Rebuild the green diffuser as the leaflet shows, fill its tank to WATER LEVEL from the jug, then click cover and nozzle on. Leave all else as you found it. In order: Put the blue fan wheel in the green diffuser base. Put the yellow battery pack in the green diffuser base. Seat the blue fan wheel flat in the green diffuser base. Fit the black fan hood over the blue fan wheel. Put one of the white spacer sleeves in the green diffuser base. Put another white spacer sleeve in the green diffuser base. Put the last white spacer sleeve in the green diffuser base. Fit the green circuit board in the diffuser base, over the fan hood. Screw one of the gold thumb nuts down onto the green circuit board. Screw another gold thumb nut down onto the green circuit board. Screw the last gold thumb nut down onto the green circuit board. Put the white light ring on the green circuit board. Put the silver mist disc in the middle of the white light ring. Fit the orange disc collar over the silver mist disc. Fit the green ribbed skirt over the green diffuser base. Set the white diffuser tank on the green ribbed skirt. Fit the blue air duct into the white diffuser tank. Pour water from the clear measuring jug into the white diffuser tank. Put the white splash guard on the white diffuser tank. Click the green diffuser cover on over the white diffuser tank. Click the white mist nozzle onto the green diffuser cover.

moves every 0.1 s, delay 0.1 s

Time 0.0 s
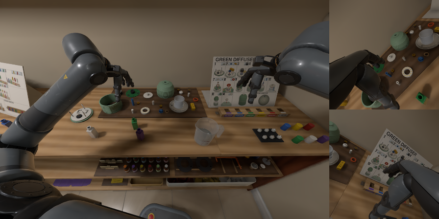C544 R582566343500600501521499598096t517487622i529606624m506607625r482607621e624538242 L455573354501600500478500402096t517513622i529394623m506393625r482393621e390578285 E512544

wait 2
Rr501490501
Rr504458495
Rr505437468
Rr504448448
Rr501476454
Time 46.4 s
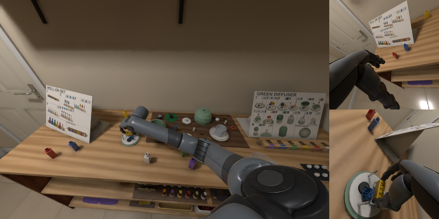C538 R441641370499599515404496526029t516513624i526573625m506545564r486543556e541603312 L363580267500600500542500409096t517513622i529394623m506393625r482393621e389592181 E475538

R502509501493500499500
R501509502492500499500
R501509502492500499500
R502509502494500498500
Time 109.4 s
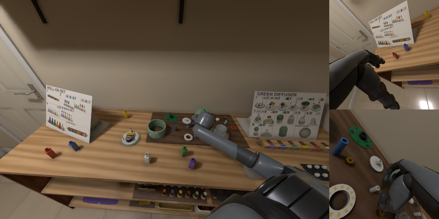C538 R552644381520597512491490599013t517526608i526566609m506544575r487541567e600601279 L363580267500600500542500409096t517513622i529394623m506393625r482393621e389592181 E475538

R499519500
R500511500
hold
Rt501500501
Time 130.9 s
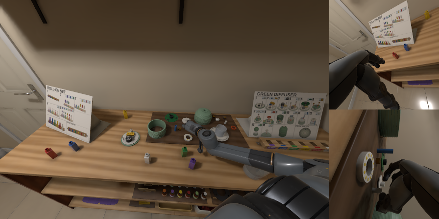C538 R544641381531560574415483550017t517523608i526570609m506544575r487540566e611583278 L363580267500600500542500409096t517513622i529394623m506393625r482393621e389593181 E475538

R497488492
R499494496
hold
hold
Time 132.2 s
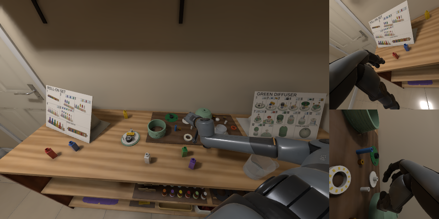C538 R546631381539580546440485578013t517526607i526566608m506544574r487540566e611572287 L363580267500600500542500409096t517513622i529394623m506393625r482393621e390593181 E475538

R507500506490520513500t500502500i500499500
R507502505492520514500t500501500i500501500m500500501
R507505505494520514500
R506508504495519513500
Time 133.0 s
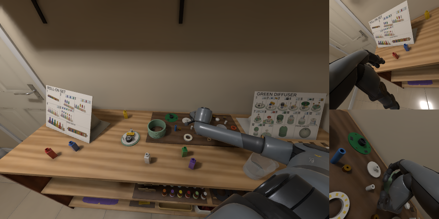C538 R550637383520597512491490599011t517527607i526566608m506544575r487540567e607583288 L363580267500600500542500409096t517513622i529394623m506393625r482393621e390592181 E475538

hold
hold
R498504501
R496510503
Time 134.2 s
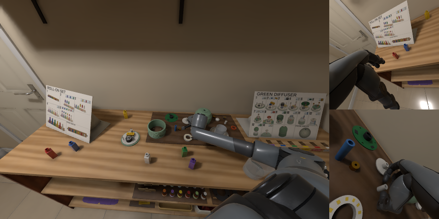C538 R548647385520597512492490599012t517526607i526566608m506544575r487540567e603588290 L363580267500600500542500409096t517513622i529394623m506393625r482393621e390593181 E475538

R500500500t500503500i500498500
Rt500505500i500496500
Ri500496500
Ri500496500
Ri500496500
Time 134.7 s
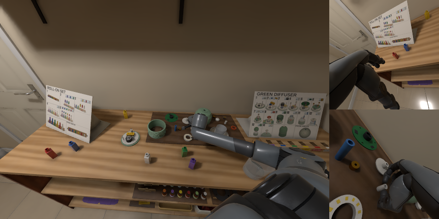C538 R548647385520597512492490599007t517530608i525563609m506544575r487540567e603588290 L363580267500600500542500409096t517513622i529394623m506393625r482393621e390593181 E475538

Rt500501500i500496500
Rt500502500i500496500
Rt500503500i500496500
Rt500499500i500500501
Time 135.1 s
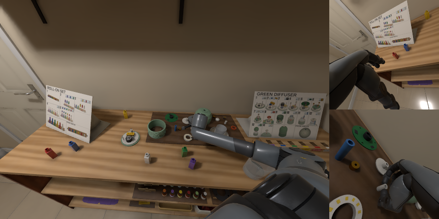C538 R548647385520597512492490599002t517532608i525558609m506544575r487540567e603588290 L363580267500600500542500409096t517513622i529394623m506393625r482393621e390593181 E475538

Rt500501499i500499499m500500499r500500499
Rt501503498i500497498m500500497r500500497
hold
Rt501505498i500496498m500500497r500500497
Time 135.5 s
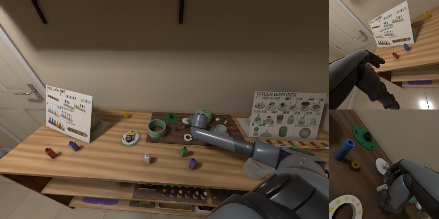C538 R548647385520597512492490599002t517532607i525557608m506544573r487540565e603588290 L363580267500600500542500409096t517513622i529394623m506393625r482393621e390593181 E475538

Rm500500497r500500497
R500499500m500500497r500500497
R500493500m500500497r500500497
R499484500t501504499m500500497r500500497
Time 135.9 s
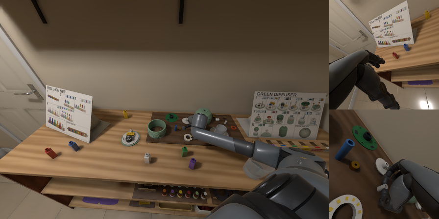C538 R548647385520597512492490599001t517533607i525557608m506544569r487540561e603588290 L363580267500600500542500409096t517513622i529394623m506393625r482393621e390593181 E475538

R495473499m500500497
R489465498m500500497r500501498
R477464495
R465468492m500501498r500501498
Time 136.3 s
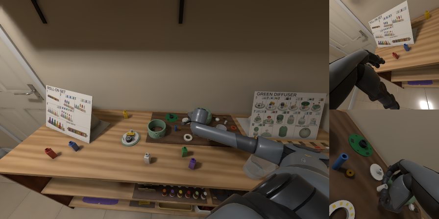C538 R544634385520597512492490599001t517533607i525557608m506544566r487541558e603584293 L363580267500600500542500409096t517513622i529394623m506393625r482393621e389593181 E475538

R457477491e482506520
R453485490e477510522
R452492490m500500499r500501499
R450496489
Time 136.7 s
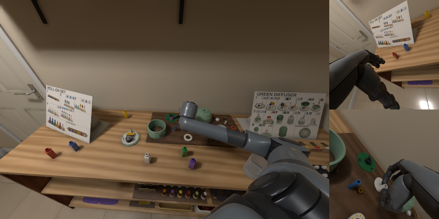C538 R528626381520597512492490599001t517533607i525557608m506545564r487542557e597587300 L363580267500600500542500409096t517513622i529394623m506393625r482393621e390593181 E475538

R450498489 L500499500
R451499489
R450500489
R450500489e460508516
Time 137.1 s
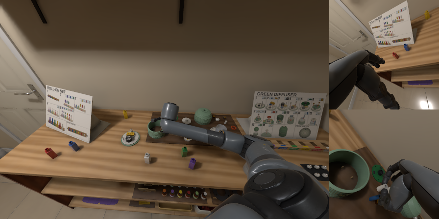C538 R506624376520597512492490599001t517533607i525557608m506545564r486543556e581594308 L363580267500600500542500409096t517513622i529394623m506393625r482393621e389592181 E475538

R450500489e459505515
R451500489e458505512
R451500489e457504509
R451500489e456501507
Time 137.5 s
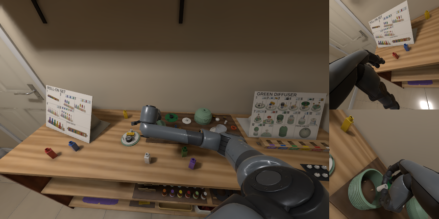C538 R484624371520597512492490599001t517533607i525557608m506545564r486543556e562598315 L363580267500600500542500409096t517513622i529394623m506393625r482393621e389592181 E475538

R450500489
R450501489
R450502489
R451504489
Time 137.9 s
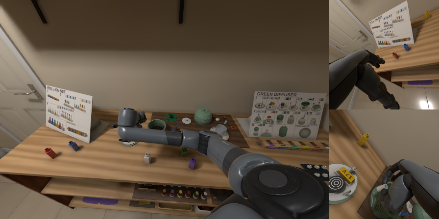C538 R459624366520597511492490599001t517533607i525557608m506545564r486543556e536597317 L363580267500600500542500409096t517513622i529394623m506393625r482393621e389592181 E475538

R453507489e459492495
R457510490
R469513493
R481515495
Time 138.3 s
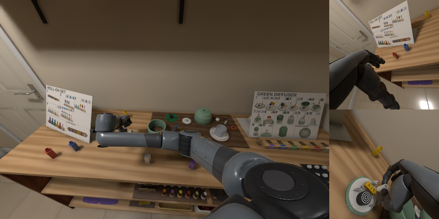C538 R439628361521597511491490599001t517533607i525557608m506545564r486543556e520594314 L363580267500600500542500409096t517513622i529394623m506393625r482393621e390592181 E475538

R492510498
hold
hold
hold
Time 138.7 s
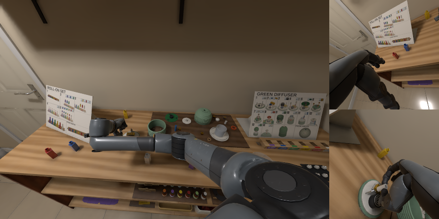C538 R435632360520597512491490599001t517533607i525557608m506545564r486543556e518594312 L363580267500600500542500409096t517513622i529394623m506393625r482393621e389592181 E475538

R499503499
R498506499
R499507499
R500507499
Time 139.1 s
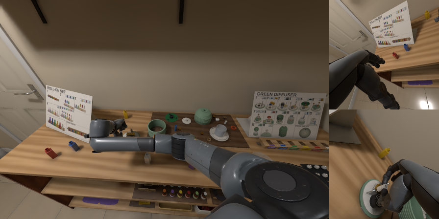C538 R435633360520597512491490599001t517533607i525557608m506545564r486543556e517595312 L363580267500600500542500409096t517513622i529394623m506393625r482393621e390592181 E475538

R501507500499500501500
R502506502
R501506502500500500500
R500507500
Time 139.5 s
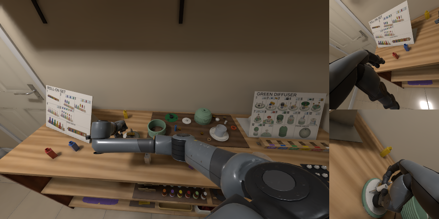C538 R435636360519598511491491599001t517533607i525557608m506545564r486543556e518596311 L363580267500600500542500409096t517513622i529394623m506393625r482393621e389592181 E475538

hold
hold
hold
R501507500
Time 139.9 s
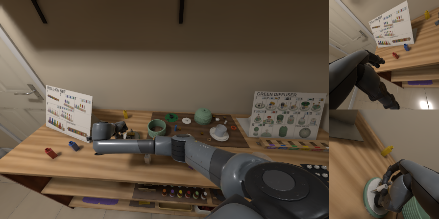C538 R435638360519597511491490599001t517533607i525557608m506545564r486543556e518596311 L363580267500600500542500409096t517513622i529394623m506393625r482393621e390592181 E475538

R501514500
R500517499
R500515499
R500509500
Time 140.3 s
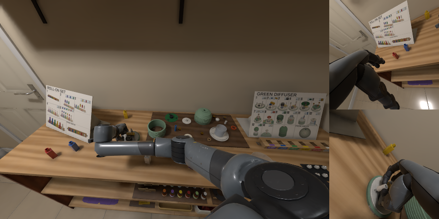C538 R435643360520597511491490599001t517533607i525557608m506545564r486543556e517598309 L363580267500600500542500409096t517513622i529394623m506393625r482393621e390592181 E475538

R500503500
hold
hold
Rt501503499i500497499
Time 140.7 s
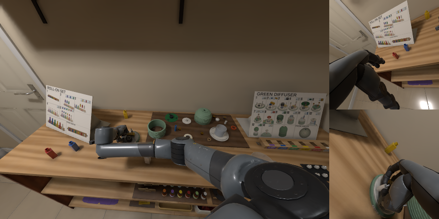C538 R435645360520597511491490599001t517533607i525557608m506545564r486543556e517598309 L363580267500600500542500409096t517513622i529394623m506393625r482393621e389592181 E475538

Rt500501500i500499500
Rt500499500i500501500
Rt500499500i500501500
Rt500498500i500502500
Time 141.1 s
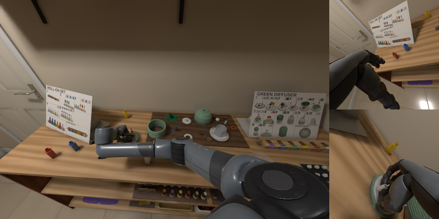C538 R435645360519597511491490599003t517532607i525558609m506545564r486543556e517598309 L363580267500600500542500409096t517513622i529394623m506393625r482393621e389592181 E475538

R500499500t500497500i500503500
Rt500494500i500507500m500500502r500499502
Rt500496500m500499506r500499505
Rm500500506r500497506
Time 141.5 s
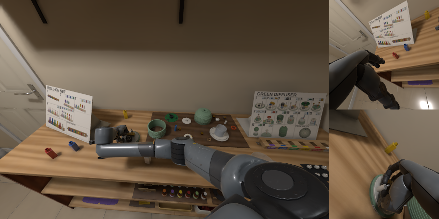C538 R435645360519597511491490599009t517528607i525563609m506544565r487542557e517598309 L363580267500600500542500409096t517513622i529394623m506393625r482393621e389592181 E475538

Ri500502500m500500506r500498506
Rm500500506r500499505
Rr500500504
hold
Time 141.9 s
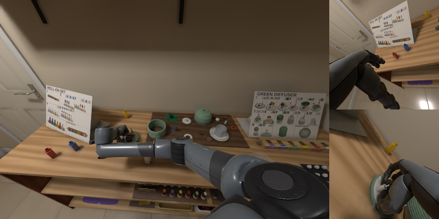C538 R435645360519597511491490599011t517527607i526566609m506544572r487540564e517598309 L363580267500600500542500409096t517513622i529394623m506393625r482393621e389592181 E475538

Rm500500501
R500498500
R500491500
R502482500e503494507
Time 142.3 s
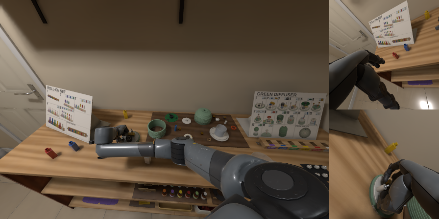C538 R435644360520597511491490599011t517527607i526566609m506544575r487540566e517598309 L363580267500600500542500409096t517513622i529394623m506393625r482393621e389592181 E475538

R509472501500501500500
R519466504500503501500
R532470507499505501500
R544477509499507501500
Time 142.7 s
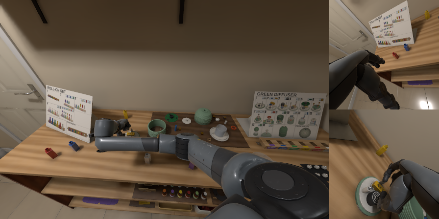C538 R441632361518598511494490599011t517527607i526566609m506544575r487540566e522596313 L363580267500600500542500409096t517513622i529394623m506393625r482393621e390592181 E475538

R551485510499508501500
R554492511500508501500e542506504
R554496511500507501500e543505502
R553498511499507501500e542505498
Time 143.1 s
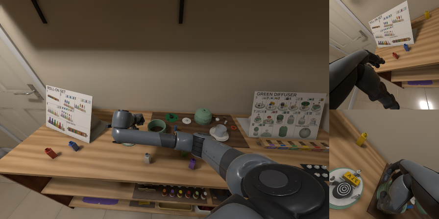C538 R466626366517598508507491599011t517527607i526566609m506544575r487540566e543600315 L363580267500600500542500409096t517513622i529394623m506393625r482393621e389592181 E475538

R553500510499508501500e541504495
R554500510500508501500
R553500510500507501500
R553500511500507501500
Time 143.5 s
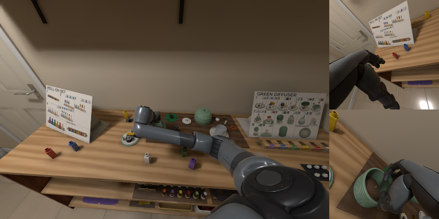C538 R487626370515599506517492598011t517527607i526566609m506544575r487540566e557601313 L363580267500600500542500409096t517513622i529394623m506393625r482393621e389592181 E475538

R553500511500507501500
R553500510500507501500e537495488
R553500510500507501500e536492487
R553500510500507501500e534492485
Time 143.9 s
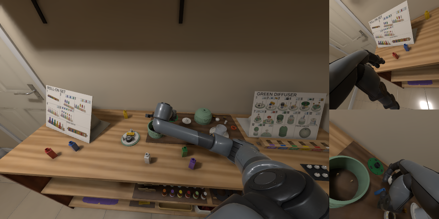C538 R510625375513599504528492596011t517527607i526566609m506544575r487540566e574600308 L363580267500600500542500409096t517513622i529394623m506393625r482393621e389592181 E475538

R553500510500507501500e531492484
R552500510500507501500e529492483
R552499511500507501500e527491483
R553499511500507502500e525490482
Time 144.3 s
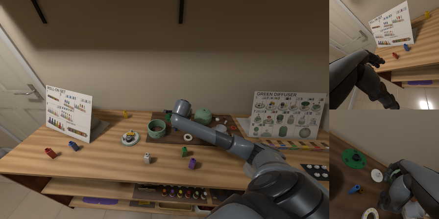C538 R534626379511599503538493592011t517527607i526566609m506544575r487540566e588597300 L363580267500600500542500409096t517513622i529394623m506393625r482393621e389592181 E475538

R553500510501507502500e523490482
R553500510501507501500e520491483
R553499510501508501500e517491485
R553499510501508501500
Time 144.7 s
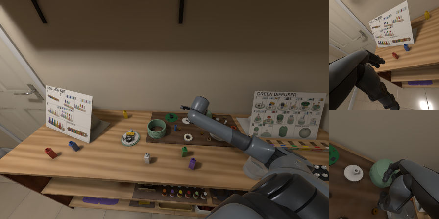C538 R560626385508600502549494587011t517527607i526566609m506544575r487540566e600592291 L363580267500600500542500409096t517513622i529394623m506393625r482393621e389592181 E475538

R552500510501507501500
R552500510501507501500
R553500510501507501500
R553501511501507501500e508493493
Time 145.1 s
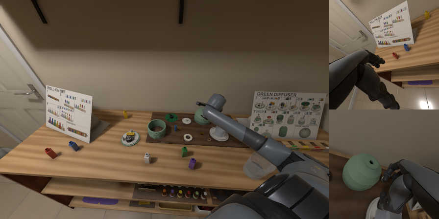C538 R584626389506600502558494581011t517527607i526566609m506544575r487540566e605589285 L363580267500600500542500409096t517513622i529394623m506393625r482393621e389592181 E475538

R552504511501507501500e506493496
R552507510501508501500e503496497
R549513509501507501500e501499499
R543520508501506501500
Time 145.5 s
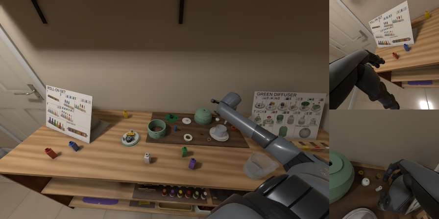C538 R607629394504600502567495574011t517527607i526566609m506544575r487540566e607587284 L363580267500600500542500409096t517513622i529394623m506393625r482393621e389592181 E475538

R529523506501505501500
R515522503501503500500
R505514501
R500505500
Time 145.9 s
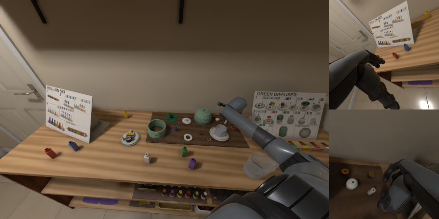C538 R615638395504600503571495571011t517527607i526566609m506544575r487540566e605589285 L363580267500600500542500409096t517513622i529394623m506393625r482393621e389592181 E475538

hold
hold
R498506502
R495514504
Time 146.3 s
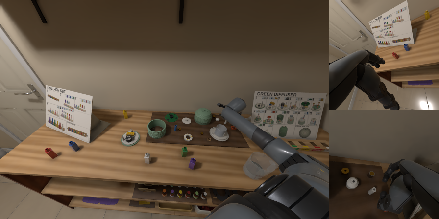C538 R615638395504600503571495571011t517527607i526566609m506544575r487540566e605590285 L363580267500600500542500409096t517513622i529394623m506393625r482393621e389592181 E475538

R494522504
R497526502
R498525501
R500519500
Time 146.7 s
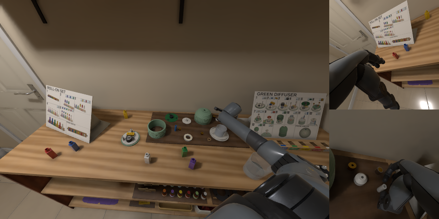C538 R613648397504600503571495571011t517527607i526566609m506544575r487540566e602593286 L363580267500600500542500409096t517513622i529394623m506393625r482393621e389592181 E475538

R500511500
hold
hold
Rt501499501
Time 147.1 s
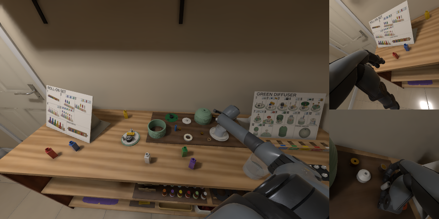C538 R613651397504600503571495571011t517528607i526566609m506544575r487540566e601595288 L363580268500600500542500409096t517513622i529394623m506393625r482393621e390592181 E475538

hold
Rt501498502
hold
R500502500
R500496500
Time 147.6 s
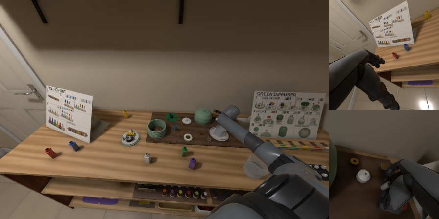C538 R613651397504600503570495571011t517527607i526566609m506544575r487540566e601595287 L363580268500600500542500409096t517513622i529394623m506393625r482393621e390592181 E475538

R500489500
R500489500
Rt500500499
hold
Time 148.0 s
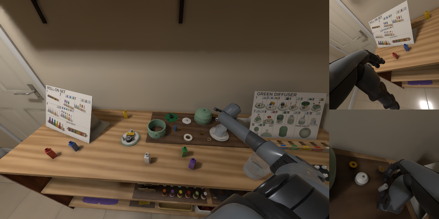C538 R613648397504600503571495571013t518526608i526566609m506544575r487540566e601594287 L363580267500600500542500409096t517513622i529394623m506393625r482393621e389592181 E475538

hold
Rt500503500i500497500
Rt500505500i500495500
hold
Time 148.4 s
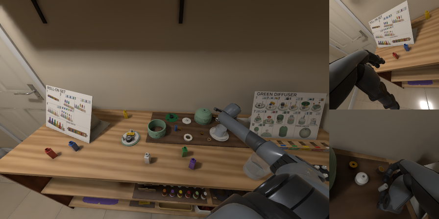C538 R613648397504600503571495571011t518527608i526565609m506544575r487540566e601594287 L363580267500600500542500409096t517513622i529394623m506393625r482393621e389592181 E475538

Ri500495500
Ri500495500
Rt499501500i499495500
Rt499502500i499495500
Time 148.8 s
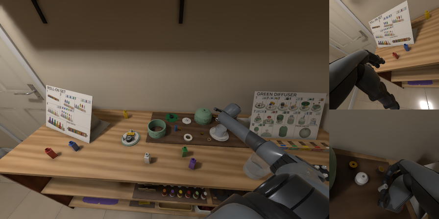C538 R613648397504600503571495571003t518531608i525558609m506544575r487540566e601594287 L363580267500600500542500409096t517513622i529394623m506393625r482393621e389592181 E475538

Rt500499500i500499500
Rt501501499i500499499
Rt501504498i500497497m500500497r500500497
hold
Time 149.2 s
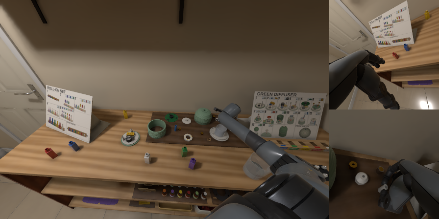C538 R613648397504600503571495571002t518531607i525556608m506544574r487540566e601594287 L363580267500600500542500409096t517513622i529394623m506393625r482393621e389592181 E475538

Rt501505498i500496498m500500497r500500497
R500498500t501504499m500500497r500500497
R500492500m500500497r500500497e504494500
R499484500i500496498m500500497r500500497
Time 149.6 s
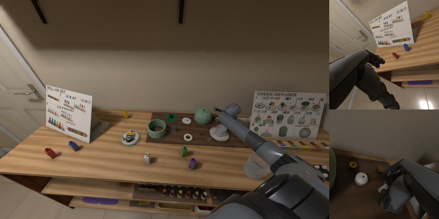C538 R613647397504600503571495571001t517532607i525556608m506544570r487540561e602593287 L363580267500600500542500409096t517513622i529394623m506393625r482393621e389592181 E475538

R495472499500499500500
R488464497500498500500m500500497r500501497
R476463494500497500500
R465468492500495500500
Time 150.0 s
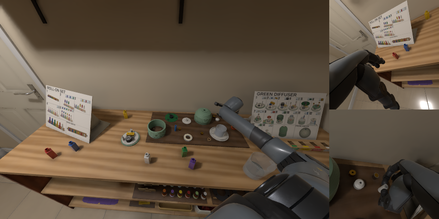C538 R607633395504600504569494573001t517532607i525556608m506544566r487541558e605589285 L363580267500600500542500409096t517513622i529394623m506393625r482393621e389592181 E475538

R456476490500494500500m500500497r500501499e503496498
R452485489499494500500e501498500
R451492489499493500500
R450496489499493501500m500501499r500501499
